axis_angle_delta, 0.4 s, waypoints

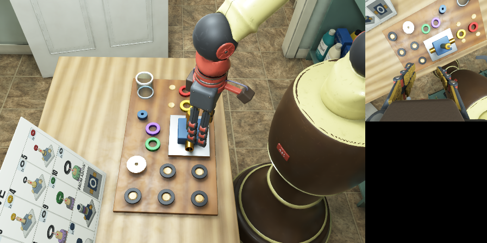R 510 -27 208, -1 -1 -100, -76 -65 2, 62. Camera 777 374 864, -28 -53 -80, -91 42 4

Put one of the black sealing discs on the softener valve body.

position: 0.7 2.2 -13.0; rotation: 0.03 -0.02 -1.00 15.6
